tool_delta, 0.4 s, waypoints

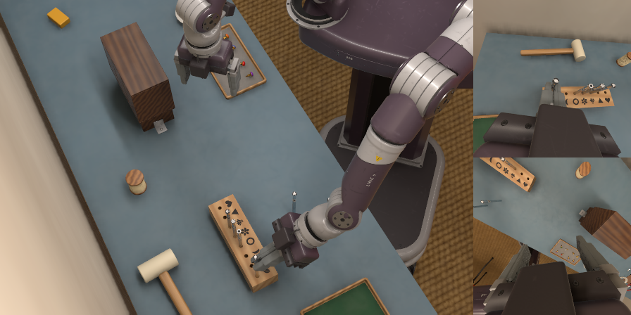R -120 1272 859, 0 100 0, -95 0 31, 94. L -28 1434 534, -71 67 -20, -28 -1 96, 5. Camera 1546, -5 88 47, 100 5 0

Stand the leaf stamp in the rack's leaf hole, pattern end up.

R500500500500500500500 L492500507500500500495
